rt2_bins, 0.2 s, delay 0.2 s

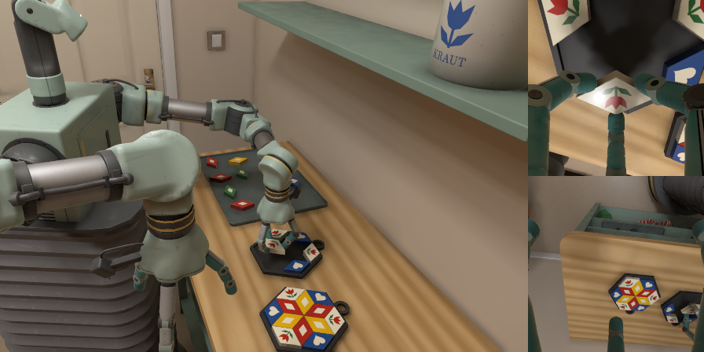R 355 -374 284, 0 0 -100, 0 100 0, 142, tips 0 -82 147, 71 41 147, -71 41 147. L 505 40 61, 0 0 -100, 99 -14 0, 42, tips 0 29 146, 25 -15 146, -25 -14 147. Base. Camera 468 -773 749, 0 86 -51, 100 2 4

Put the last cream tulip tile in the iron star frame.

0 128 128 128 128 128 128 0 128 128 128 128 128 128 128 128 128 127 127 127 128 128 130 207 128 128 128 128 128 128 128 128 128 128 128 128
